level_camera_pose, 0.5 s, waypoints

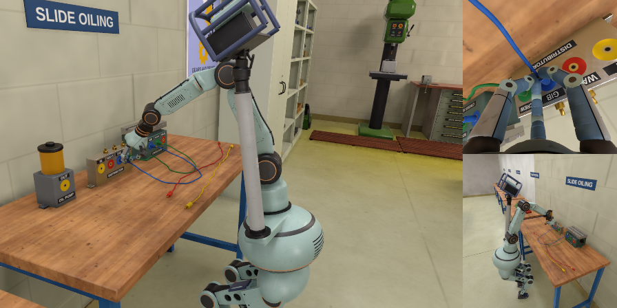R -430 493 1342, -52 83 19, -85 -49 -17, 9, tips 0 -11 149, 18 -6 144, -7 -4 146. Base. Camera 575, 2 32 95, 100 -5 0
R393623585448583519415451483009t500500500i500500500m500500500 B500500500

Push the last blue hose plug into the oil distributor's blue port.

R395623585447583519415450482030t500488498i500518502m488516501
